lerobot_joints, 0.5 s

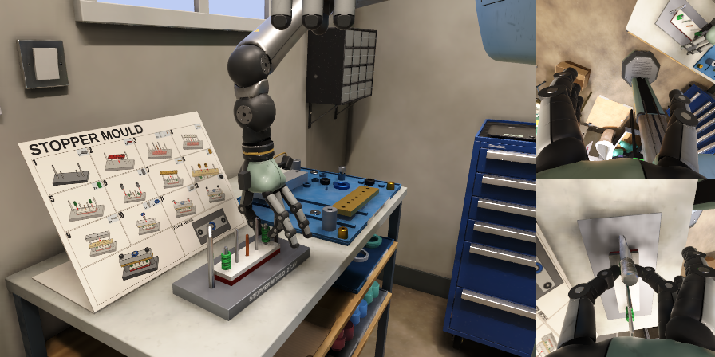R joints 81 19 -115 89 -63 -3 7, 473 -90 72, -9 0 -100, -89 45 8, 13, tips 0 -16 145, 23 83 143, 0 14 147, -23 82 143. L joints 151 50 -125 136 -74 36 -100, 373 241 446, 0 0 -100, 0 -100 0, 126, tips 0 76 145, 23 -74 147, 0 -74 147, -23 -74 147. Torso joints 929. Base. Camera 355 640 418, 15 -94 -31, -99 -15 1
{"right_j1.pos": 81.1, "right_j2.pos": 18.8, "right_j3.pos": -115.1, "right_j4.pos": 88.7, "right_j5.pos": -63.2, "right_j6.pos": -3.2, "right_j7.pos": 6.5, "right_grip.pos": 10, "right_thumb_x.pos": 0.0, "right_thumb_y.pos": -16.3, "right_thumb_z.pos": 145.1, "right_index_x.pos": 23.0, "right_index_y.pos": 82.9, "right_index_z.pos": 142.6, "right_middle_x.pos": 0.0, "right_middle_y.pos": 14.3, "right_middle_z.pos": 146.9, "right_ring_x.pos": -23.0, "right_ring_y.pos": 82.1, "right_ring_z.pos": 142.8, "left_j1.pos": 151.0, "left_j2.pos": 49.7, "left_j3.pos": -125.4, "left_j4.pos": 136.1, "left_j5.pos": -73.9, "left_j6.pos": 35.5, "left_j7.pos": -100.5, "left_grip.pos": 100, "left_thumb_x.pos": 0.0, "left_thumb_y.pos": 75.7, "left_thumb_z.pos": 144.9, "left_index_x.pos": 23.0, "left_index_y.pos": -74.0, "left_index_z.pos": 146.6, "left_middle_x.pos": 0.0, "left_middle_y.pos": -74.0, "left_middle_z.pos": 146.6, "left_ring_x.pos": -23.0, "left_ring_y.pos": -74.0, "left_ring_z.pos": 146.6, "t1.pos": 928.8, "forward.pos": 0.0, "left.pos": 0.0, "turn_left.pos": 0.0}

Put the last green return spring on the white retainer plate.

{"right_j1.pos": 80.8, "right_j2.pos": 18.8, "right_j3.pos": -115.2, "right_j4.pos": 88.4, "right_j5.pos": -62.9, "right_j6.pos": -3.4, "right_j7.pos": 6.3, "right_grip.pos": 0, "right_thumb_x.pos": 0.0, "right_thumb_y.pos": -11.8, "right_thumb_z.pos": 143.7, "right_index_x.pos": 23.0, "right_index_y.pos": 82.5, "right_index_z.pos": 142.7, "right_middle_x.pos": 0.0, "right_middle_y.pos": 7.2, "right_middle_z.pos": 144.9, "right_ring_x.pos": -23.0, "right_ring_y.pos": 82.1, "right_ring_z.pos": 142.8, "left_j1.pos": 151.0, "left_j2.pos": 49.7, "left_j3.pos": -125.4, "left_j4.pos": 136.1, "left_j5.pos": -73.9, "left_j6.pos": 35.5, "left_j7.pos": -100.5, "left_grip.pos": 100, "left_thumb_x.pos": 0.0, "left_thumb_y.pos": 75.7, "left_thumb_z.pos": 144.9, "left_index_x.pos": 23.0, "left_index_y.pos": -74.0, "left_index_z.pos": 146.6, "left_middle_x.pos": 0.0, "left_middle_y.pos": -74.0, "left_middle_z.pos": 146.6, "left_ring_x.pos": -23.0, "left_ring_y.pos": -74.0, "left_ring_z.pos": 146.6, "t1.pos": 928.8, "forward.pos": 0.1, "left.pos": 0.2, "turn_left.pos": 0.0}
